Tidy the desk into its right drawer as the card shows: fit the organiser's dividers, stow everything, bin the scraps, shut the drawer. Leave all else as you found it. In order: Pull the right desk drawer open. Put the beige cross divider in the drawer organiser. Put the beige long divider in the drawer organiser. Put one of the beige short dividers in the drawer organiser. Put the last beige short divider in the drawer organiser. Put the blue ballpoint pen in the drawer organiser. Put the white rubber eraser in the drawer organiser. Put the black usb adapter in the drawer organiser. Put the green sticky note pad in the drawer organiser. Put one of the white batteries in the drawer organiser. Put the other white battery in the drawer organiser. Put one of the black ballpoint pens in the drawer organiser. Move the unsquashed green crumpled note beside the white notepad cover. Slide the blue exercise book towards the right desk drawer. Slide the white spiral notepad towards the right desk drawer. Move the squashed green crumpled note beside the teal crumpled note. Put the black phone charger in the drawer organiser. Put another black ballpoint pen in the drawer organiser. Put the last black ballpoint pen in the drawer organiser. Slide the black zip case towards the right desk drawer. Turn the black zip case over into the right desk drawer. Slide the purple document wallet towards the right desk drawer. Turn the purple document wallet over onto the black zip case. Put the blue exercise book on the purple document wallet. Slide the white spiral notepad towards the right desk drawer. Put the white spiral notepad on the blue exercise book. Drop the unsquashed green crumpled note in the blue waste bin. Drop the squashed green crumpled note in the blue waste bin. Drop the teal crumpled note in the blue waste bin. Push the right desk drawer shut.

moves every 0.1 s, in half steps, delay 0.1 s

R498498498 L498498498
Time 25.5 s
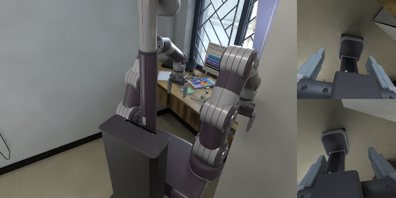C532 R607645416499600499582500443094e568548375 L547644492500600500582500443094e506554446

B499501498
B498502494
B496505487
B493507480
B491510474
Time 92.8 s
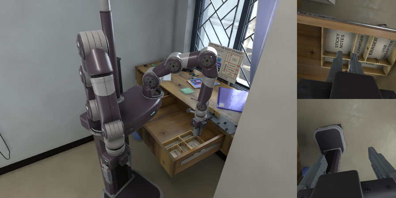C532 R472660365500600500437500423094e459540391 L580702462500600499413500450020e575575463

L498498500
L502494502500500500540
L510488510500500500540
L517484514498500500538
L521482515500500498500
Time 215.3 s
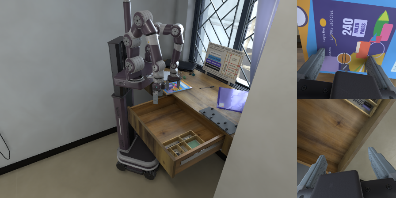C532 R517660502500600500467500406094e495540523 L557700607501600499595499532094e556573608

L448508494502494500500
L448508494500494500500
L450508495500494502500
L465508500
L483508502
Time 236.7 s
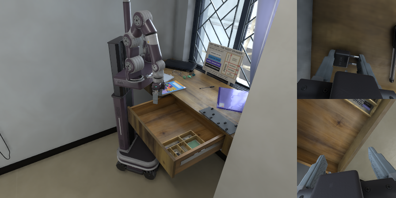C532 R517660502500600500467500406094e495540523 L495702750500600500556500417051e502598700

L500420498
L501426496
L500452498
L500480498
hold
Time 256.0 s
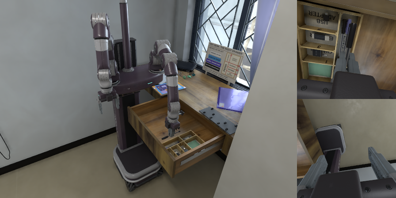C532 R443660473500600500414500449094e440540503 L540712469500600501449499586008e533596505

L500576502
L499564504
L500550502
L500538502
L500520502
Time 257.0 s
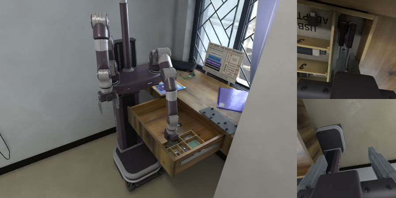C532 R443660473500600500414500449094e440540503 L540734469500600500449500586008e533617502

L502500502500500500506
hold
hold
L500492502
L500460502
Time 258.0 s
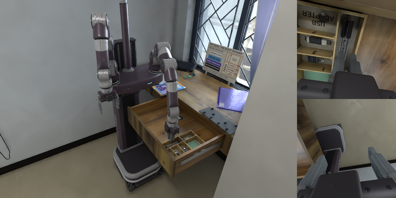C532 R443660473500600500414500449094e440540503 L540717469500600500449500586014e533600504

L503398503
L508398508502496500500
L532412532502482500500
L558432558502468500500
L582460582502456500500
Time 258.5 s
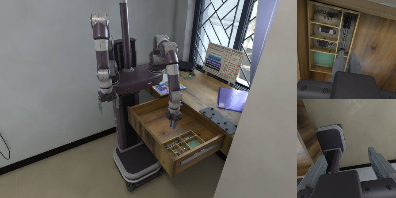C532 R443660473500600500414500449094e440540503 L543692471500600500445500584014e533579512

L593484595502450498540
L600496601502446498540
L600496601500446498540
L600496603500444498540
L597496606502440498538
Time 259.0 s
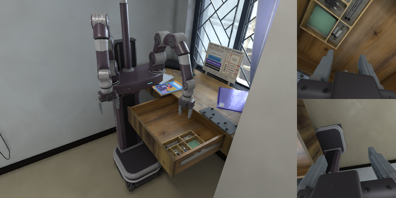C532 R443660473500600500414500449094e440540503 L567687494500600499415500552056e548570526

L593496605502440498500
L593496605502438498500
L590496611502436498500
L580498617502436498500
L568498626502436498500
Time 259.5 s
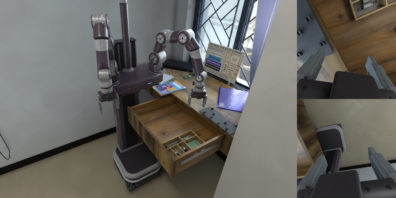C532 R443660473500600500414500449094e440540503 L591686522500600499400500500094e563569542

L554496631502438498500
L545494633502438498500
L537496636502438498500
L526496639504436499500
L513496642504436499500
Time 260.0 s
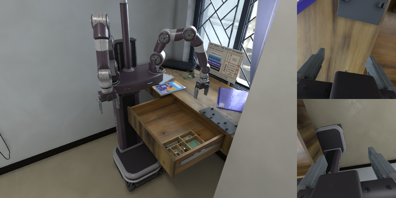C532 R443660473500600500414500449094e440540503 L606685555500600499416499446094e571568563

L499496641502436498500
L490496641502438500500
L486496640502440500500
L487498639504442501500
L486498640504442501500
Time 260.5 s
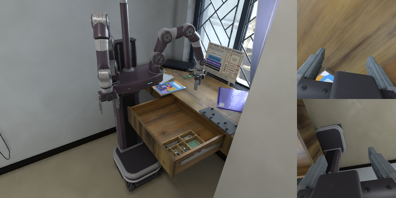C532 R443660473500600500414500449094e440540503 L606685592500600499458499409094e571568585

L486496640504446501500
L488496643502448498500
L488498641502450498500
L489498639504450501500
L491496629504454501500
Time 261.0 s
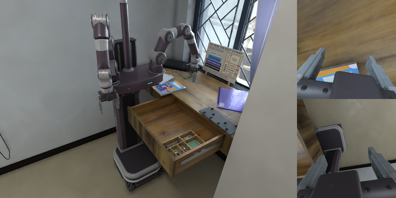C532 R443660474500600500414500449094e440540503 L604684629501600499506499400094e568572606

L493496585504470501500
L495498532502488500500
hold
hold
hold
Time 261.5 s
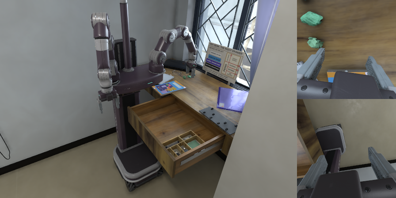C532 R443660474500600500414500449094e440540503 L602684647500600499528499404094e567577615

hold
L500498500
hold
L500498498
hold
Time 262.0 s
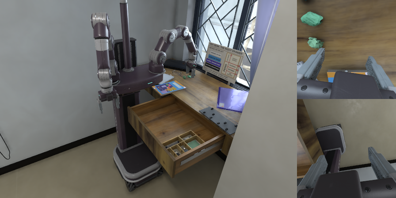C532 R443660474500600500414500449094e440540503 L602684647500600500528500404094e567577615

hold
hold
B500500503
B498501511
B496501523
B494502536
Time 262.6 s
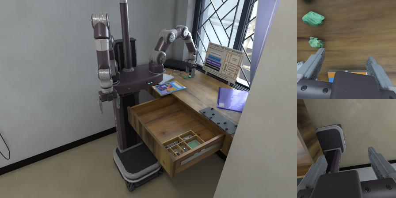C532 R444660473500600500415500448094e441540503 L601684649500600500529500404094e566577617

B492503547
B489503557
B488503565
B487504573
B487504577
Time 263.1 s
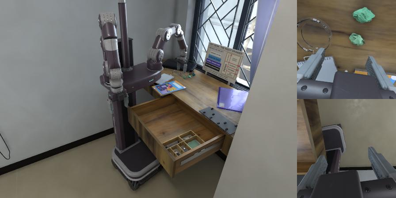C532 R459660475500600500425500434094e450540503 L582684676500600500546500411094e553577637

B486504578
L498498498 B486504579
B487504577
B488504572
B488504566
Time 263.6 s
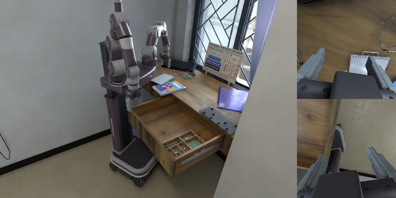C532 R482660482500600500447500415094e466540507 L543684710500600500569500428094e526577665

B490503558
B491502549
B493502537
B496502525
B498501513
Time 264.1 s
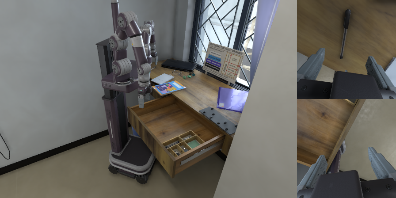C532 R496660491500600500465500406094e475540512 L511684726500600500582500443094e503577679

hold
hold
hold
hold
hold
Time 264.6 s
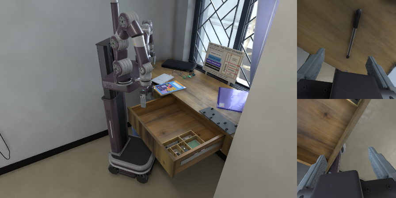C532 R498660492500600500467500406094e476540513 L507684728500600500584500445094e500577680

L513524507500500500460
L526548514500502500460
L531560515500502500460
L527556514502502500477
L518550510
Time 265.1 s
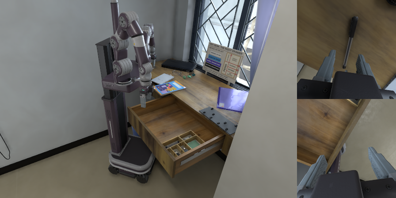C532 R498660493500600500467500406094e476540513 L512694731500600499583500444034e503584684

L505542503
L500528498
L498514498
hold
hold
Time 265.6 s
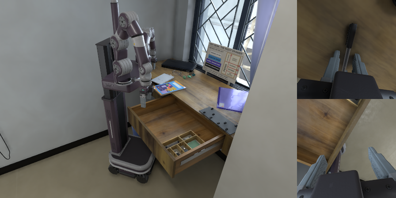C532 R498660492500600500467500406094e476540513 L513703732500600500583500444031e505593687

hold
L500498498500500500469
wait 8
L498498498
hold
hold
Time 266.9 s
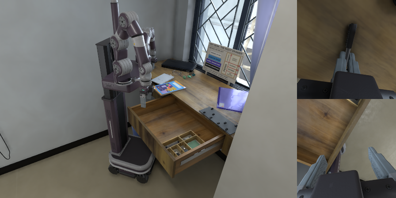C532 R498660492500600500467500406094e476540513 L513703732500600500583500444008e505593687

hold
L500468498
L500438500
L500422498
L498426498
L498452498
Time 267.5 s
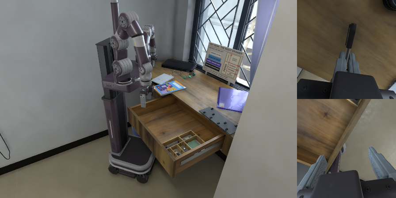C532 R498660492500600500467500406094e476540513 L513693732500600501583500444008e505585684

hold
L500498500
hold
hold
B502496491
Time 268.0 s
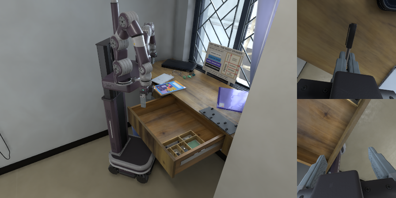C532 R498660493500600500467500406094e476540513 L513687732500600500583500444008e504581683

B505490475
L501496494 B507484458
B509479445
B511475437
B512473433
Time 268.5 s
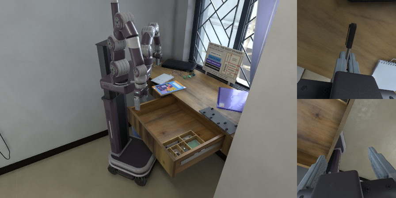C532 R488660482500600500457500410094e469540505 L530687719500600500576500435008e516581670

B512473433
B510476440
B508482452
B506488467
B503494485
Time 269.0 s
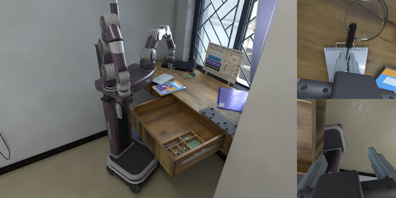C532 R467660464500600500438500422094e453540491 L560686685500600500560501420008e536581642

hold
hold
hold
hold
hold
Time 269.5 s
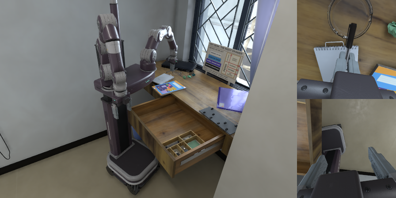C532 R464660463500600500436500423094e451540490 L563687682500600500558500418008e537581639

L523496446500520500500
L548498398500540500500
L561498375500550500500
L560498374498550500500
L560498374498550500500
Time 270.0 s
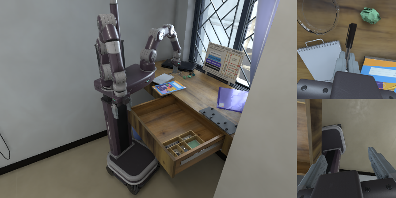C532 R464660463500600500436500423094e451540490 L571687665500600501537501407008e543576630

L557498376498550500500
L556498373498552500500
L554498373498554500500
L550498370498556500500
L549498368498556500500
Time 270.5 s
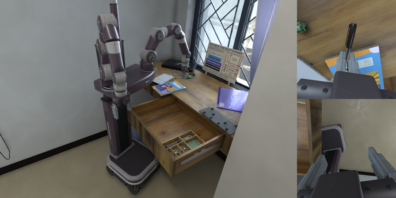C532 R464660463500600500436500423094e451540490 L586687632499600501492501400008e553572612

L546498369496556499500
L542498370496558499500
L533498366498560500500
L521498361498560500500
L507498362496558499500
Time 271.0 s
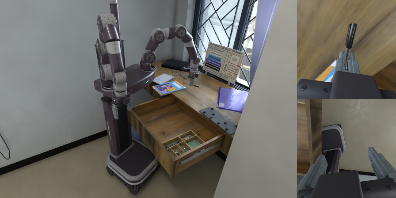C532 R464660463500600500436500423094e451540490 L598687598499600502443501418008e560572591

L494498363496558499500
L486498363496558499500
L480498362498558500500
L471498366498556500500
L460500368498558502500
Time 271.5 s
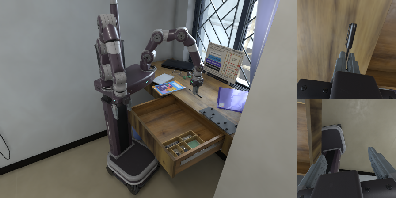C532 R464660463500600500436500423094e451540490 L597687562500600501409501458008e559572569

L447498375498558502500
L435498379498558502500
L428498383496558501500
L424498384498558502500
L424498384498556502500
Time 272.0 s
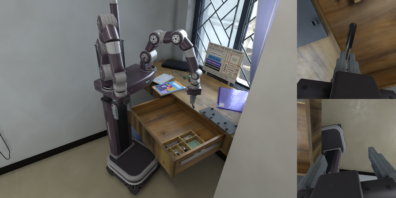C532 R464660463500600500436500423094e451540490 L583687529500600501400500509008e551572549

L424498384498556502500
L423500386498552502500
L421500388498550502500
L423498388498548502500
L421498388498546502500
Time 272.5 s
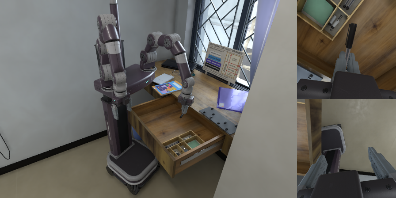C532 R464660462500600500436500423094e451540490 L563687499501600502416500555008e538574532

L419502387498546502500
L424510392498546502500
L440536414498538502500
L458564441496524501500
L478582470496512501500
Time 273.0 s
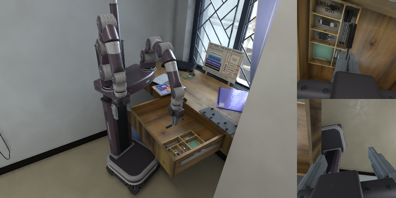C532 R464660462500600500436500423094e451540490 L544690471501600502445499583008e526585517

L494586490
L500588500
L500588502
L499592504498500500500
L500584502
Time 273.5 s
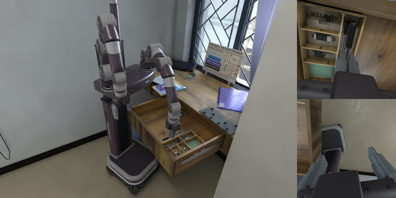C532 R464660462500600500436500423094e451540490 L541713467500600501449499586008e526605511

L500552502
L500518502
hold
hold
hold
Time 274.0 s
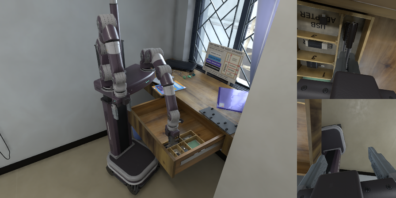C532 R464660462500600500436500423094e451540490 L541725467500600500449500586008e526615510

hold
L501500504
L503500505
hold
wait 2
L499514504
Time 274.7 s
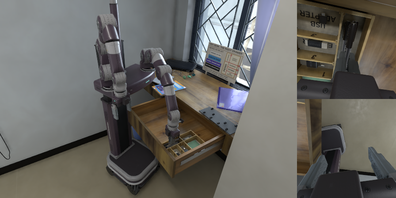C532 R464660462500600500436500423094e451540490 L541725467500600500449500586008e526615510

L499530506
L499536504
L500526502
L500514502
L500504502
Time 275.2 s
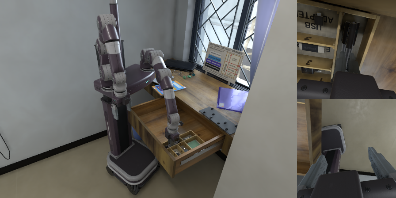C532 R464660462500600500436500423094e451540490 L541732468500600501449499586008e526622511

hold
hold
hold
L499500504500502500510
L499500504500502500506
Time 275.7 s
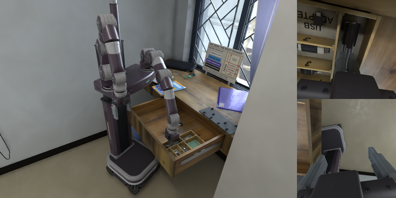C532 R464660462500600500436500423094e451540490 L541732468500600500449500586008e526622511

L499494504500500500500
L502462502
L502426500
L500404500
L500400502
